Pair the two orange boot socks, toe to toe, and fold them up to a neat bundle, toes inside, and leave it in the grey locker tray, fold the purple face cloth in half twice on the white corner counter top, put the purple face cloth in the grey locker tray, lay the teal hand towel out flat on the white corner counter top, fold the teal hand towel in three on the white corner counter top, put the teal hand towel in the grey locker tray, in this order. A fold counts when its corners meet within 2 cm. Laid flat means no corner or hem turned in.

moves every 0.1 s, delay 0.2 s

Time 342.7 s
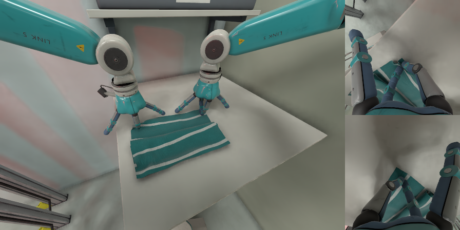C542 R528570334500600500513500401000t500495626i596500608m500504627r404500609e587489303 L471572317500600500455500589000t500507625i592500612m500493625r405500610e413485289 E494542

Rt500531474i495500504m500461461r505500504 Lt500471478i499500501m500538466r505500504
R501496497500501500500t500530475i495500504r505500504 L501494496500501500500t500469475i495500504m500540462r505500504
R502488494500502500500i495500504r505500504 L502485493501502500500r506500504
R503477489502502501500i494500504r506500504 L503475489503502501500i495500504r506500504
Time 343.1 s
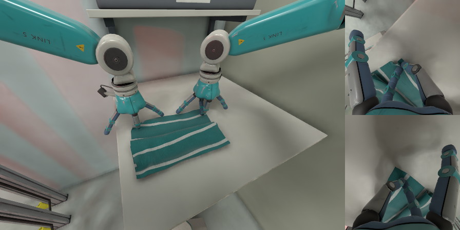C542 R528571334500600500513500401000t500499624i591500613m500505626r409500613e587489302 L471571317500600500455500589000t500506625i591500613m500493625r410500614e413485289 E494542

R504470485505501501500i494500504m500459460r506500504 L504469484505501502500r506500504
R504476487504501501500t500527477i494500503r505500503 L504476487504500501500i498500501r506500503
Rt500499500i494500503m500496497r504500502 L501489494r505500503
R500497499500500500500t500496500i502500499m500497497r498500499 Lr504500502
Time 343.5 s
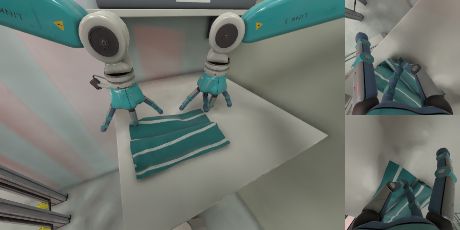C542 R529561329499600505511505401000t500501623i584500617m500506626r416500618e593484302 L472561312499600505457495590000t500506625i586500617m500493625r417500618e411479289 E494542

Rt500496500i508500495m500497497r493500495 L500499500i497500502r504500502
Rt500499498i511500493m500496497r490500493 Li496500503r503500501
Rt500502498m500494496r493500495 Li496500502
Rt500504498i504500498m500493496r497500497 Li499500500r502500501
